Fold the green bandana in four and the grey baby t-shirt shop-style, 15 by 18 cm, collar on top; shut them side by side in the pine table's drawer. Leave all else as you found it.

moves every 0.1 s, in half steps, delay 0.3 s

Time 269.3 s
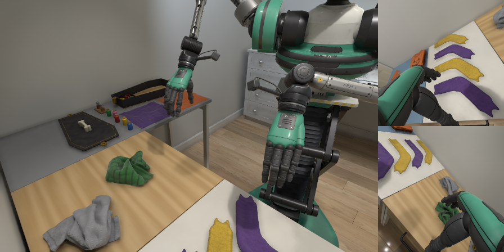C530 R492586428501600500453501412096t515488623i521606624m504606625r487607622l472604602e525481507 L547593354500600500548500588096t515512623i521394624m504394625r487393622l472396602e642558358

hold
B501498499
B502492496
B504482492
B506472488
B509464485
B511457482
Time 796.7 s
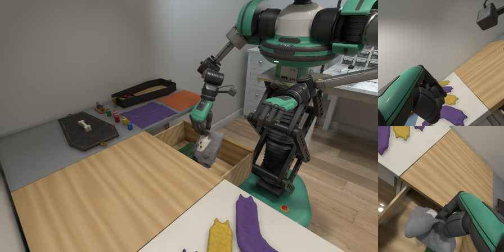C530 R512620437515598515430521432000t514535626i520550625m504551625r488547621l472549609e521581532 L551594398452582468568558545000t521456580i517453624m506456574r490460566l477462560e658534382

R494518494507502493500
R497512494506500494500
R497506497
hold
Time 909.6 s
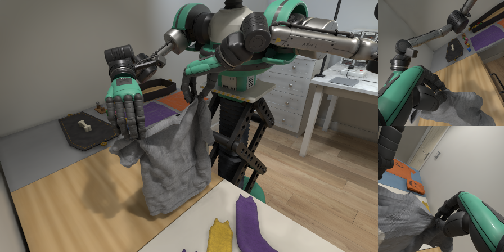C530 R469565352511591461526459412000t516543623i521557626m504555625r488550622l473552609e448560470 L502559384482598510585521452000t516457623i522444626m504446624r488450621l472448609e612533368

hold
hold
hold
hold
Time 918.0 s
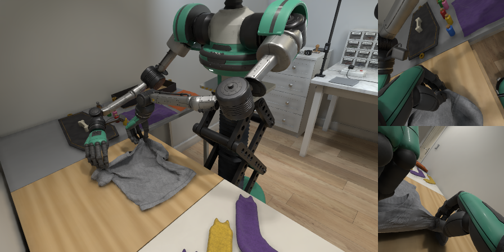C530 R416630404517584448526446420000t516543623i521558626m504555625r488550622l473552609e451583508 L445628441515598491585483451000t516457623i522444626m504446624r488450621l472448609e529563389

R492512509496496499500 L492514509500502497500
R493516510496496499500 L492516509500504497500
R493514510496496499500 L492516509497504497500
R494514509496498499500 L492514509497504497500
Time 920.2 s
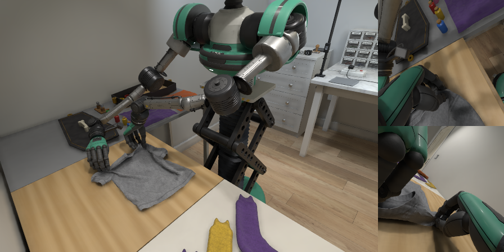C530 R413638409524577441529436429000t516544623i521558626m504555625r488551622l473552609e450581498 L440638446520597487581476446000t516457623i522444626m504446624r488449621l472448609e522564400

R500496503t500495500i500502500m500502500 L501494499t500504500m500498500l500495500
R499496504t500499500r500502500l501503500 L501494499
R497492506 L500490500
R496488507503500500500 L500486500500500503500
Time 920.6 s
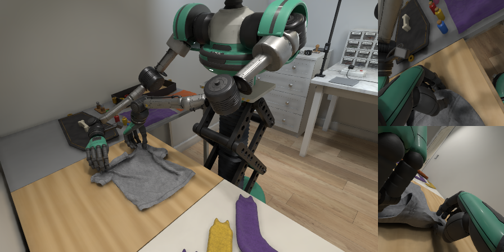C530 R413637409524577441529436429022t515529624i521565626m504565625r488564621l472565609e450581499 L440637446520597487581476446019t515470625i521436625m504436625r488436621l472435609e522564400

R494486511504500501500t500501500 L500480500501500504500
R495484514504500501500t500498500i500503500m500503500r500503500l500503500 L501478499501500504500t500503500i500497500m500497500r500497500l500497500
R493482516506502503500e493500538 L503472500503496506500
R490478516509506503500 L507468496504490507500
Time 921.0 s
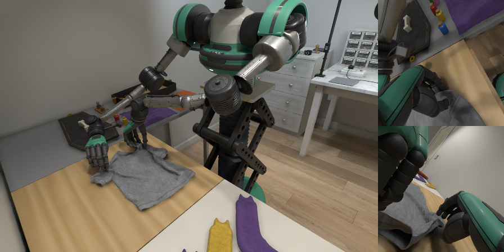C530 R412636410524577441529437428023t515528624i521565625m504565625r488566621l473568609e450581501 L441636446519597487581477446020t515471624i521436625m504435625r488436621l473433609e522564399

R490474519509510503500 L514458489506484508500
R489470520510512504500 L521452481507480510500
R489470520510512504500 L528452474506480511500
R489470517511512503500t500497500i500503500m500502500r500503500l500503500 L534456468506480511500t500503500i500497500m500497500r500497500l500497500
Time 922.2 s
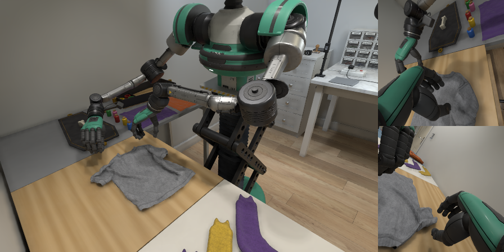C530 R407623420510588454518453414036t515521624i521572625m504572625r488573622l473574609e448578525 L453617434503600498597496477040t515480624i521426625m504426625r488426621l472423609e542563377

R497486511507510501500 L559494445500470506500e570498474
R497486511508510500500 L563496444500470506500e573494476
R499486510508512500500 L564496440499470504500
R500488508507512501500 L566496438499472504500
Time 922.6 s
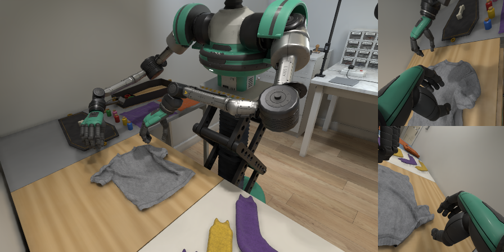C530 R406620423505591458510458410036t515521624i521572625m504572625r488573622l473574609e447575531 L463616425500600499600500498040t515480624i521426625m504426625r488426621l472423609e555564372

R502492507504510501500 L563498441499474504500
R502492507504508501500 L557500447501476504500
R501496504504506501500 L543500458500482503500
R501498501503504500500 L532500470499488501500
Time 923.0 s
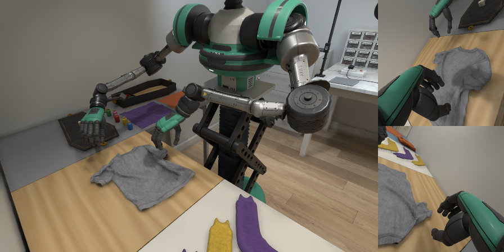C530 R406618425502593463503463407036t515521624i521572625m504572625r488573622l473574609e446572536 L476615413496600498598504519040t515480624i521426625m504426625r488426621l472423609e571563368

L517500486500494500500
L506500494
L500500500500500500500
hold
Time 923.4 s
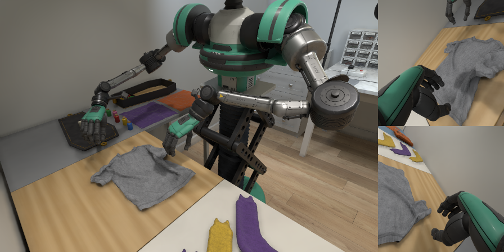C530 R406617427499594465499465406036t515521624i521572625m504572625r488573622l473574609e445570538 L485615404493600498595507532040t515481624i521426625m504426625r488426621l472423609e584561367

hold
R511498506503504500500r500501500l500501500e496484513 L503502500500498500500t500498500i500501500r500503500l500503500
R523498511504506499500 L506504497500496500500t501493499i500503499m500501499
R540498519507508498500 L510508496503492500500t500498500i500502500m500502500r500501500l500501500
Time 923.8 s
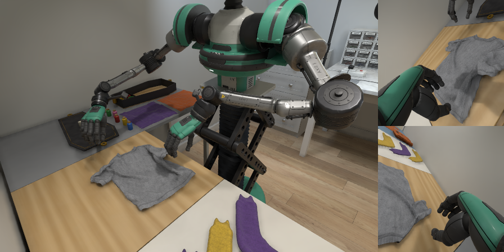C530 R406617426500594465499465406036t515521624i521572625m504572625r488573622l473574609e445570538 L486615403493600498594507533040t515481624i521426625m504426625r488426621l472423609e585561367

R554502522510510496500 L513510496503490500500t500496500i500502500m500501500r500501500l500501500
R565500525511514494500 L514514494504486501500t500490498i500505499m500503500
R572500526513516493500 L514516494504486501500t500501500i501500500m500500501
R575502526514518494500 L513518496504484501500i500499501m500501501
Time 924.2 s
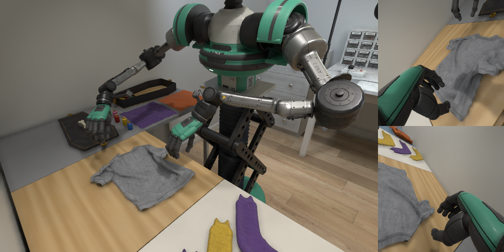C530 R411617429499595469495469405036t515521624i521572625m504572625r488573622l473575609e445566542 L487616403493600499593507536034t515477624i521428625m504427625r488428621l472426609e586561367

R574502522514518494500 L513516498503484500500t500505501i500499501m500502500r500501500l500501500
R571504519511516494500 L511516500503486500500t500498500i500501500m500501499e500506503
R569504515511516494500 L509518503503486500500t500500501m500502500
R571510513510514496500 L507518504503486500500
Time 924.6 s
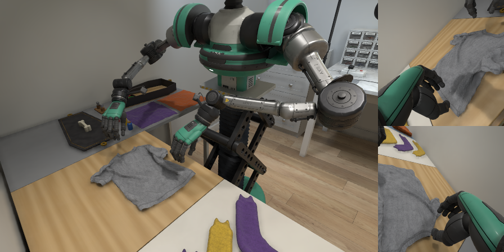C530 R426618435500598478483478404036t515521624i521572625m504572625r488573622l473575609e446560549 L490620402493600501589506546033t515476624i521429626m504428626r488429621l472426609e588562368

R571512510508514497500 L509518508501486499500
R571516510508514497500 L510516510501488499500
R568518508508514497500 L509518511501486499500
R564522506508514497500 L507518510500486500500
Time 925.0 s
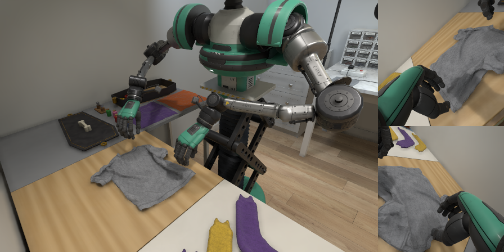C530 R440619438501599485472486405036t515521624i521572625m504572625r488573622l473575609e449562552 L492623402493600502584505555031t515476625i521430625m504430626r488429621l472427609e588564369

R558524506508512497500 L506520508499488499500
R550524506506510497500 L504518504499490499500
R541524507506508497500 L503518503501492499500
R535528507504508499500 L501520501
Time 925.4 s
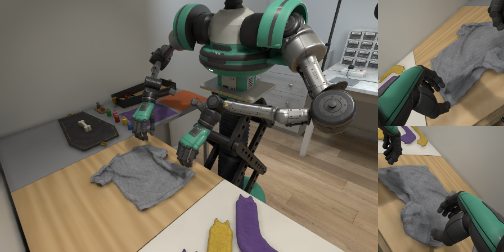C530 R453623440502600490462491408036t515521624i521572625m504572625r488573622l473575609e455570553 L493627404493600502578504562031t515476625i521430625m504430626r488430621l472427609e587568371

R530530507 L500520500
R524530507501504499500 L500520500
R516528504 L500518500
R509526503500502500500 L500518500
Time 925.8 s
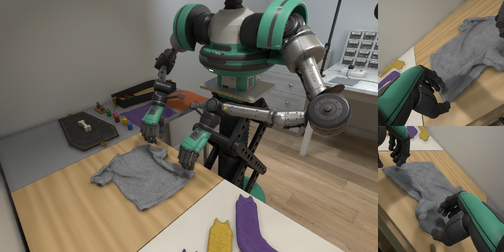C530 R461628441502600493457495410036t515521624i521572625m504572625r488573622l473575609e461576552 L494631405494600502575503566031t515476625i521430625m504430626r488430621l472427609e586571373

R504522501 L500518500
R500518500 L500516500
R500514500 L500514500
R500510500 L500510500
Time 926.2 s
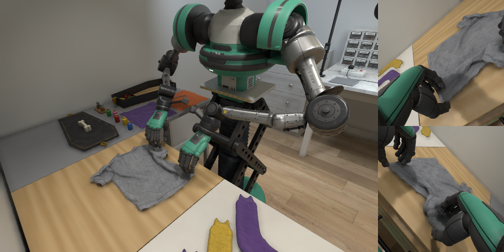C530 R464634442503600494455495411036t515521624i521572625m504572625r488573622l473575609e465579552 L494635405494600502575503566031t515476625i521430625m504430626r488430621l472427609e586572374

R500506500 L499508501e496498499
hold
hold
L501500499
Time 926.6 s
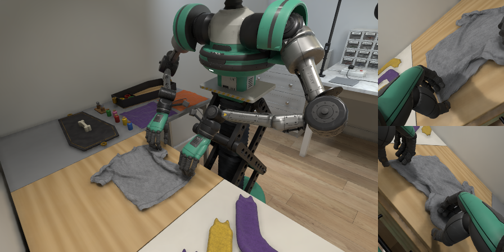C530 R464636442503600494455495411036t515521624i521572625m504572625r488573622l473575609e466579552 L494637405494600502575503566031t515476625i521430625m504430626r488430621l472427609e586573374

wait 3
R500502500 L500500500
R500504500 L500502500
R500508500 L500504503
R500508500 L500504503
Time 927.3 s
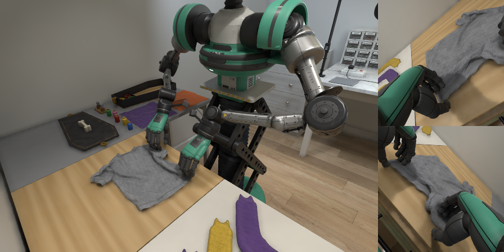C530 R464637442503600494455495411036t515521624i521572625m504572625r488573622l473575609e467579552 L494638405494600502575503566031t515476625i521430625m504430626r488430621l472427609e586572374

R500510500 L500506503
R500512500 L500506500
R500512500 L500508500
R500510500 L500508500
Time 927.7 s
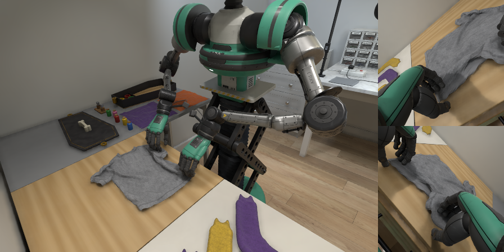C530 R464638442503600494455495411036t515521624i521572625m504572625r488573622l473575609e467580552 L494639405494600502575503566031t515476625i521430625m504430626r488430621l472427609e586573374

R501508501 L501508501
R501508501i500501500 L501506501
L500504500
hold
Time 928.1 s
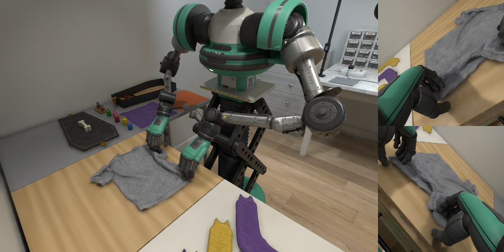C530 R464640442503600493455495411036t515521624i521572625m504572625r488573622l473575609e468580552 L494640405494600502575503566031t515476625i521430625m504430626r488430621l472427609e586573375

R499508501t501499500 Lt500500499
L500506500
Lm500500499
Ri500501501 L500504500
Rt501499501m500501501 Lm499499500
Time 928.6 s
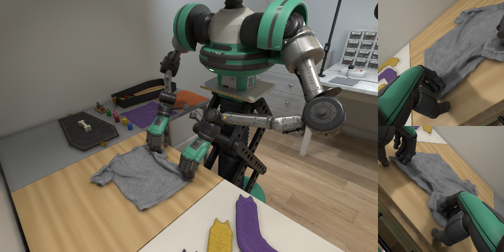C530 R464640442503600493455495411036t515521624i521573625m504572625r488573622l473575609e468580552 L494641405494600502575503566031t515476625i521430625m504430626r488430621l472427609e586573375

hold
R500508500t501501500i500499500m500499500r500496500l500496500 Lt500501500m500499500r500503500l500504500
R499508499t501507499i500496499m500497499r500493500l500493500 L497504497t501495500i500503500m500501500r500505500l500506500
R497508497t501513498i500493499m500496499r500493500 Lt501490499i500505499m501502500
R497508497t502519496i500490498m500495499 L496504496t502483496i500508498m500504499
R497508497t501513496r500497500l500498500 L496504496i500507498m500504499r500503500l500502500
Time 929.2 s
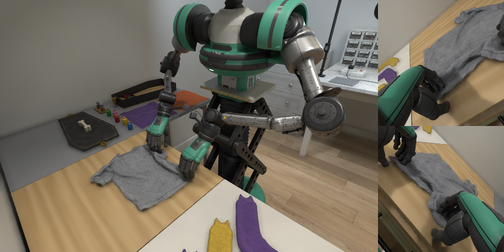C530 R464640442503600493455495411036t515521625i521572626m504573626r488573622l473574609e468580552 L494641405494600502575503566031t515476624i521430625m504430625r488430621l472428609e586573375

R499506499t501511496i500491498m500495499r500497500l500497500 L497502497t501488496i500507498m500505499r500503500l500503500
R499506499t500507498i500493499m500496500r500497500l500496500 L497500497i500506499m500504500r500503500
R499506499m500496500r500497500 L497500497t500495499m500503500r500502500l500502500
R497504497t500504500i500496500m500497500r500497500l500497500 L497500497t500497500i499504500m500503500r500503500l500502500
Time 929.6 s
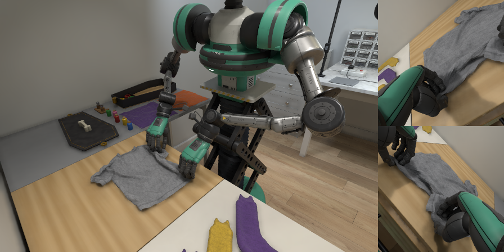C530 R464640441502600493455495411013t516538621i521564624m504567624r488565622l473568609e468581551 L493641405494600502575503566012t516462621i521437624m504434624r488435621l472433609e585574375

R497504497t500504499i499495499m500497499r500497500l500497500 L497500497t500496499i499504499m500503500r500503500l500503500
R499506496t500505499m500497500r500497500l500497500 L497500497t500495499i500505499m500503500r500503500l501503500
R499506496t500506498i500495499m500497500r500497500l500497500 L497502497t500494498i500506499m500503500r500503500l501503500
R497506497i500495499 L497502497
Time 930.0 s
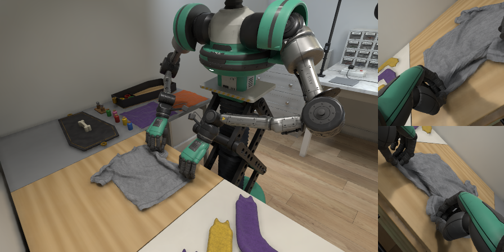C530 R463641440502600493455495411002t517543620i521558623m504562624r488562622l473564609e468582550 L492641404494600502575503566002t517457620i521442623m504439623r488438621l472436609e585574375

Rt501507498i500494499m500498500r500498500l500498500 Lt500493498i500507498m500503500r500502500l500502500
Rm500498500r500498500l500498500 L499502499r500502500l500502500
Rt501506498i500495499r500498500l500498500 Lr500502500l500502500
Rt500504499i500496499r500498500l500498500 Lt500495499i499506499r500502500l500502500
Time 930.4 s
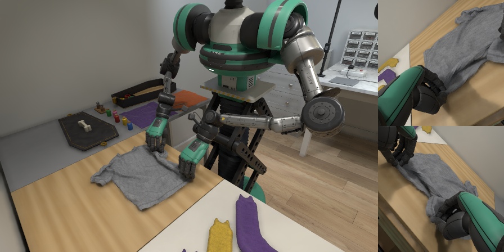C530 R463641439502600493455495411000t516543620i521557623m504559624r488558622l473560609e468582549 L492641404494600502575504566000t517457620i521443624m504441624r488442621l473440609e585573375

R497506500
R499506499t501509497i500494498m500498499r500499500l500499500 L499502499t500491496i499508497m500503499r500501500l500501500
R497504497t501510496i500493498r500499500 L497502497t501489496i500509497m500504499r500502500l500502500
Rm500498499l500499500
Rt501510496i499493498m500498500
Rt501511496r500499500 L499502499r500501500l500501500
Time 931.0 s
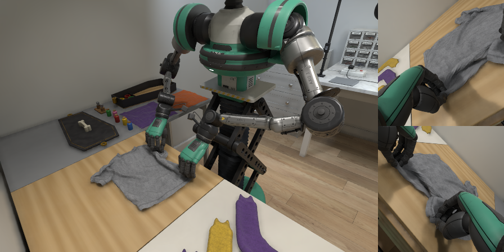C530 R463640439503600493455495411000t516543621i521556624m504557623r488555622l473557609e467582549 L492641404494600502575504566000t516457621i521443625m504443624r488445621l473443609e585573375

Rm500498500l500499500 Lt500488496i499510497m501504499
Ri499492497r500499500
Rt501512495m500498499r500499500l500498500 Lt500488495r500501500l500501500
Lt500487495i499511496m500505499r500502500l500502500
Lm500505498
hold
Lt500486494i499512496m500505498
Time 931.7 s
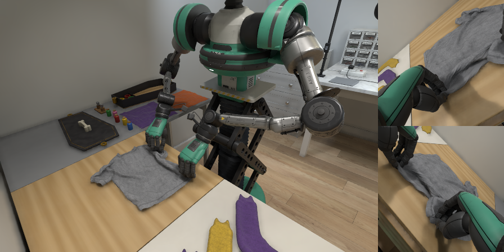C530 R463640439503600493455495411000t515543622i520556624m504555624r488553622l473555609e467582549 L491641404494600502575504566000t517457622i521443626m504444625r488448621l472446610e585573375

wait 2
R499504501 L501502499r500501500
R497500503503500497500 Ll500501500
R497496506 L501498499500500497500
R497490509503500494500 L500496500501500496500
R500484511501500493500 L500494500503500497500
R499480513503500491500 L500492500503500497500
